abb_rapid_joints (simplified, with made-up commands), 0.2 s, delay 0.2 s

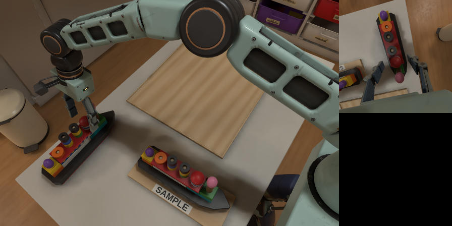R joints 0 67 26 50 -14 64 -75, 692 178 128, 0 19 -98, 100 3 1, 80. Torso joints 385. Base. Camera 218 331 767, 35 -43 -83, -80 -60 -2
MoveAbsJ [-0.4,67.3,25.5,49.7,-14.4,63.7,-75.1], v10, fine, tool0;
g_MoveTo 80.3;
Set_torso [385.3];
Set_base [0.0,0.0,0.0];

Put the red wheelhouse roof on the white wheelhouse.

MoveAbsJ [-0.3,66.7,25.6,49.9,-14.3,64.1,-75.1], v20, fine, tool0;
g_MoveTo 80.0;
Set_base [0.0,0.2,0.0];
